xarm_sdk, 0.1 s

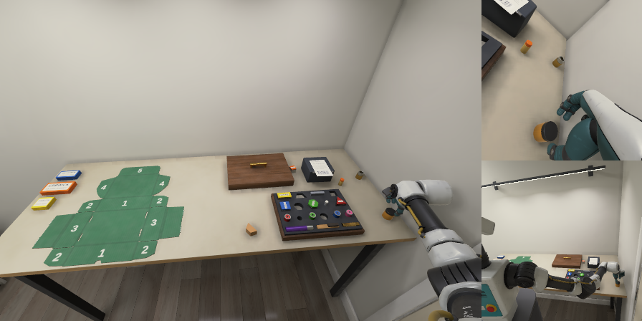R 397 -737 67, -8 -15 -99, 88 -47 0, 48, tips 15 15 124, 24 79 125, 6 78 125, -10 40 66, -21 39 60. Base. Camera 74 -28 706, 75 -19 -63, -25 -97 0
arm.set_servo_cartesian([397.4, -736.7, 66.6, -179.8, 9.7, 62.2])
arm.set_gripper_position(426)
arm.move_thumb(14.9, 15.3, 124.5)
arm.move_index(24.1, 78.7, 125.1)
arm.move_middle(6.0, 78.0, 125.2)
arm.move_ring(-9.8, 40.4, 66.2)
arm.move_little(-21.1, 38.9, 59.6)
base.move(0.0, 0.0, 0.0)

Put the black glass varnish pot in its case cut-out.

arm.set_servo_cartesian([396.8, -737.2, 49.6, -179.8, 9.6, 62.3])
arm.set_gripper_position(425)
arm.move_thumb(15.5, 15.4, 124.4)
arm.move_index(24.0, 78.8, 125.0)
arm.move_ring(-9.8, 40.5, 66.2)
arm.move_little(-20.8, 38.8, 59.6)
base.move(0.1, -0.1, 0.0)
